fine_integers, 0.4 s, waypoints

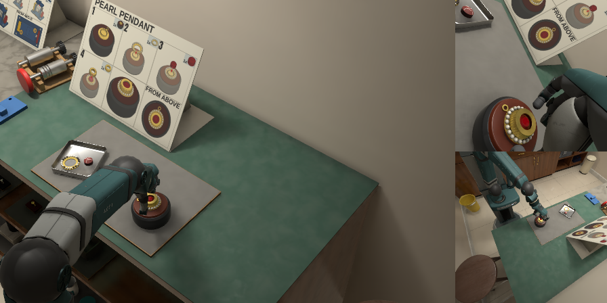R 497 213 78, 4 -6 -100, 87 50 1, 37, tips 15 11 113, 15 83 115, 7 44 74. Camera -124 -513 1164, 56 44 -70, 63 -78 1
49713,21308,7750,15377,26644,-467,3743,1492,1093,11347,1505,8288,11459,657,4385,7402

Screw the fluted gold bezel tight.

47901,20627,8365,11826,26858,-1334,3864,1472,1085,11346,1481,8366,11468,659,4394,7330
